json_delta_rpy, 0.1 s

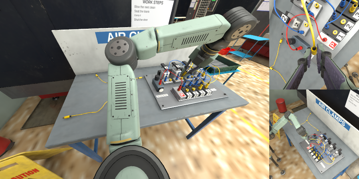R 642 -318 214, 35 8 -93, -70 -64 -32, 12. Base. Head -4 44. Camera 238 -5 492, 72 -5 -69, -7 -100 0

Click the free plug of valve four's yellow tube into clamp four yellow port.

{"arm": {"position": {"x": 16.6, "y": -16.8, "z": 4.7}, "rotation": {"roll": -3.3, "pitch": -3.3, "yaw": 5.0}, "grip": 0.00}}
